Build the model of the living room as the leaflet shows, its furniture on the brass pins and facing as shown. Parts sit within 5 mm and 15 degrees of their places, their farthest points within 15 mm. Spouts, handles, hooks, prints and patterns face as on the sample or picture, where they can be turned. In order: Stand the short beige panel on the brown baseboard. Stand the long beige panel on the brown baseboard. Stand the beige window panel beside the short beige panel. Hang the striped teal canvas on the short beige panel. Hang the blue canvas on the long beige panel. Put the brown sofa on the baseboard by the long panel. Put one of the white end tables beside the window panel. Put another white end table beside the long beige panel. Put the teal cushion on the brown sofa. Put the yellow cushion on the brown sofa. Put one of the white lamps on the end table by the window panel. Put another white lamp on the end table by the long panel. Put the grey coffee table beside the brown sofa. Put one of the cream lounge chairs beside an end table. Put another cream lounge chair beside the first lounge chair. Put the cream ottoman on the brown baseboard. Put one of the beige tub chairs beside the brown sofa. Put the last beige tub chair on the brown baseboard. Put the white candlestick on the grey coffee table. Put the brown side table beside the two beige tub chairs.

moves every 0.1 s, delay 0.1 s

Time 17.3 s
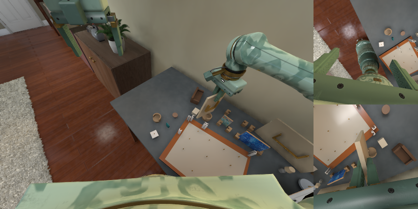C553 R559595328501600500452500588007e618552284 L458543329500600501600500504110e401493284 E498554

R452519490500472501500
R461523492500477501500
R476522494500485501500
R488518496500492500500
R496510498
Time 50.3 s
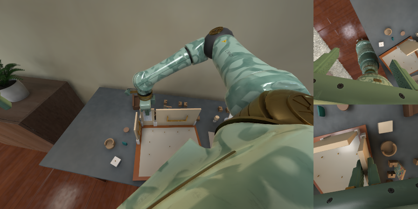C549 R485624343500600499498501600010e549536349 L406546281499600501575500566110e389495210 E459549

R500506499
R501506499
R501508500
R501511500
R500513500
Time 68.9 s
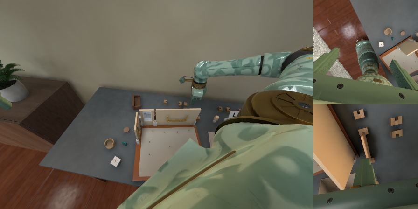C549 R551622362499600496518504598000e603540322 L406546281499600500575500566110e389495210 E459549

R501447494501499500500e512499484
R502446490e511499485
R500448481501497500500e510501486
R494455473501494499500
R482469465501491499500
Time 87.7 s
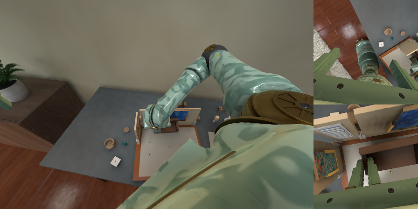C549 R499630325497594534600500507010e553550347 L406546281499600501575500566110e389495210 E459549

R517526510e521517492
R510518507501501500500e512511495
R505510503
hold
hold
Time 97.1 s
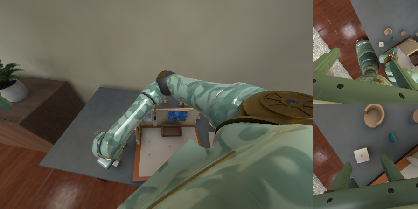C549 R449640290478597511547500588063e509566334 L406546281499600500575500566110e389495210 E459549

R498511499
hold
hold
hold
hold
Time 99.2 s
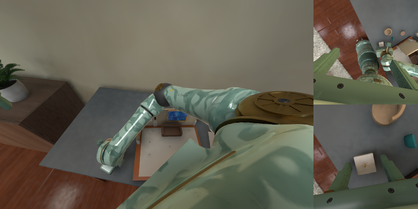C549 R446655289478597510544500590063e508575329 L406546281499600500575500566110e389495210 E459549

R501500500500500501460
R500499500500500500460
R500499500500501500460
hold
hold
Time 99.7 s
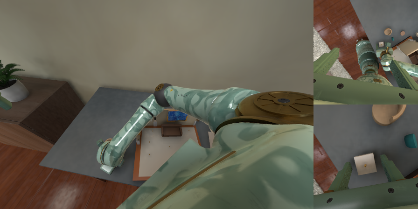C549 R446655289478597510545501590062e508575329 L406546281499600500575500566110e389495210 E459549

R501500500500499500460
R501500500500499500490
R500500500500500500490
R500500500500500500490
hold
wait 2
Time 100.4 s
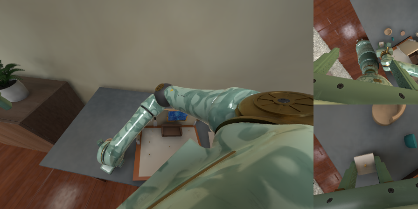C549 R446655289478597510544501590037e508575329 L406546281499600501575500566110e389495210 E459549

hold
R502490500500501500500
R504479501500503500500
R513471504500509500500
R523469506500514500500
R529470508500517500500
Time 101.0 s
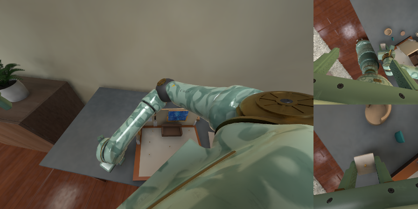C549 R450647290478597512551501586037e510572332 L406546281499600501575500566110e390495210 E459549

R531474509500518500500
R533478512500519500500e517483515
R536482515500519499500e521484515
R539486522500520499500
R541490527500519499500
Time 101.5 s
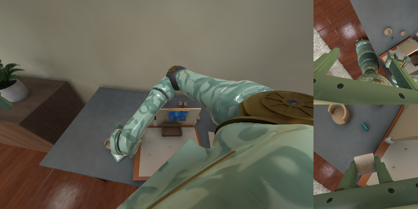C549 R467635297483597518576501565037e519564340 L406546281499600501575500566110e389495210 E459549

R543496533500519499500
R543501537500518499500
R538506540500518500500
R532509540501518500500
R523512539501518499500
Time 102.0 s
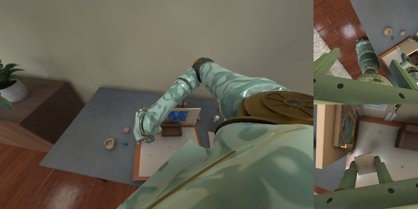C549 R488635315491597522593501536037e544559346 L406546281499600501575500566110e389495210 E459549

R513513536500518499500
R505516533500517500500
R501518527501515500500
R500518518501510500500
R500516510500506500500
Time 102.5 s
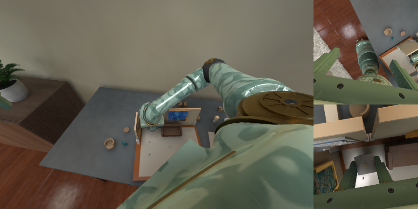C549 R492644333499597524600500506037e553560345 L406546281499600501575500566110e389495210 E459549

R500509504500503501500
R500503501
hold
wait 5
R500501499
R499503498500501499500
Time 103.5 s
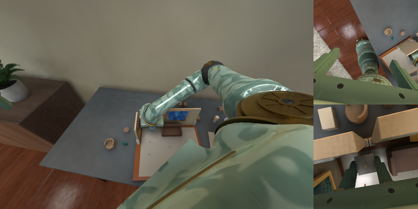C549 R492646334499597524600500503037e553561345 L406546281499600500575500566110e389495210 E459549

R500505498
R500505498500501500500e495501500
R500506498500501500500
R500505499
R500505499
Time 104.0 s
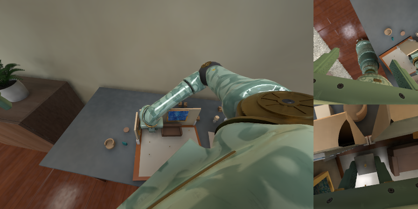C549 R492649333500597524600500502037e551562345 L406546281499600500575500566110e389495210 E459549

R501507499
R501508500
R500509500
R500509500
R501509500
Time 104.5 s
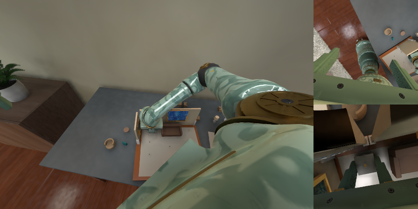C549 R492651334500597524600499502037e551563345 L406546281499600501575500566110e389495210 E459549

R501511500
R500500501
R500500500
hold
hold
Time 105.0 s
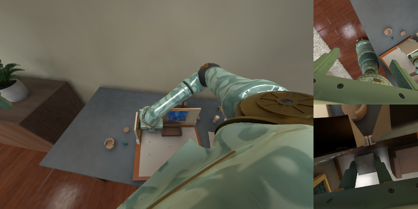C549 R492651333500597523600499501037e551563344 L406546281499600500575500566110e389495210 E459549

hold
hold
R500501499500500500511
hold
hold
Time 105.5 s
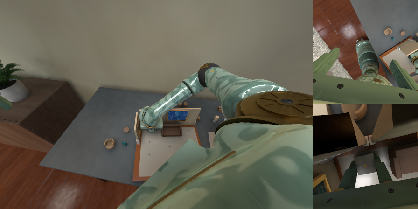C549 R492651333500597524600499501042e551564344 L406546281499600501575500566110e389495210 E459549

hold
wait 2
R500491500
R500483500
R500475500
R500470499500500500505
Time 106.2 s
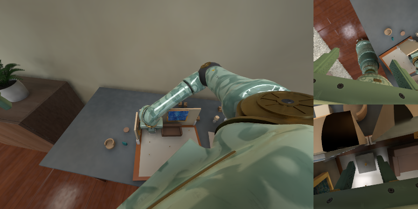C549 R492648333500597524600499502048e552562345 L406546281499600500575500566110e389495210 E459549

R500461500
R500453500500500500503
R500448500
R499449500500501500503
R499452500e502471503
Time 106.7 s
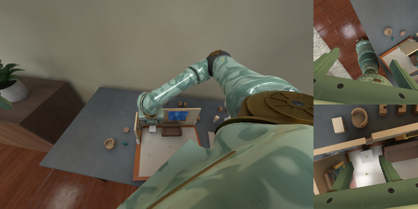C549 R492624333500597524600500502059e556549347 L406546281499600500575500566110e389495210 E459549

R499456500
R500466500
R500477500
R500488500
R500496500
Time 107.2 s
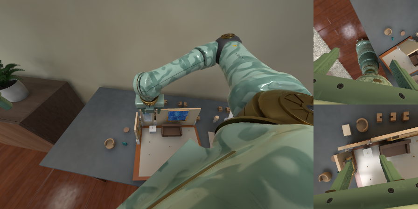C549 R492606333500597524600500501059e557539348 L406546281499600500575500566110e389495210 E459549

hold
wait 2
B500500499
B499500494
B498501485
B496502473
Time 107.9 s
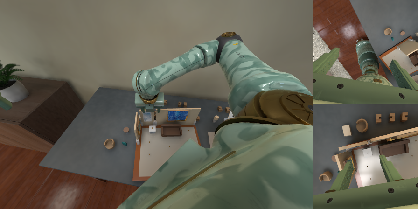C549 R492606333500597524600500501059e558539347 L406546281499600501575500566110e389495211 E459549

B495502462
B493502452
B492503443
B491504434
B490505429
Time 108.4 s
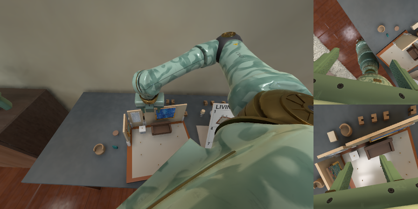C549 R492606333500597524600500501059e561539346 L406546281499600500575500566110e389495212 E459549

B489505424
B489505420
B489505418
B488505417
B488505418
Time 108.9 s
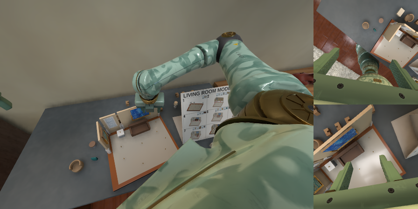C549 R492606333500597524600500501059e557539348 L406546281499600500575500566110e389495210 E459549

B489505421
B490505426
B491504433
B492503440
B493503449
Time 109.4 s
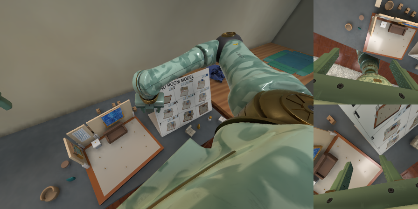C549 R492606333500597524600500501059e560539346 L406546281499600500575500566110e389495212 E459549

B494502459
B495502470
B497501480
hold
hold
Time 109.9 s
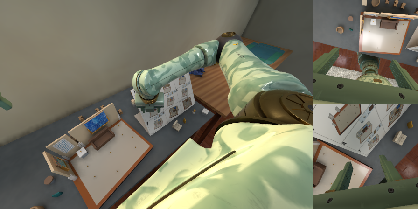C549 R492606333500597524600500501059e557539348 L406546281499600500575500566110e389495210 E459549

hold
hold
hold
hold
hold
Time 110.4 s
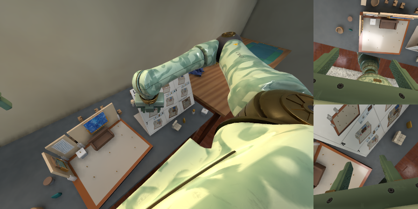C549 R492606333500597524600500501059e557539348 L406546281499600501575500566110e389495210 E459549

R509501504500497500500
R519503509500493500500
R531505514500489500500
R539506517500487500500
R545507521500485500500
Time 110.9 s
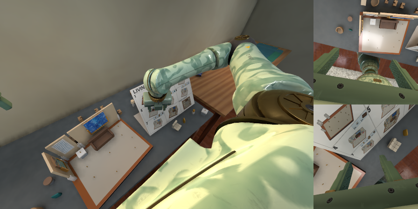C549 R503608339497597524599500515059e574541343 L406546281499600501575500566110e389495210 E459549

R548508522499484500503
R549509522499484499500
R549510521500485499500
R548511520500486500500
R548512519500487500500
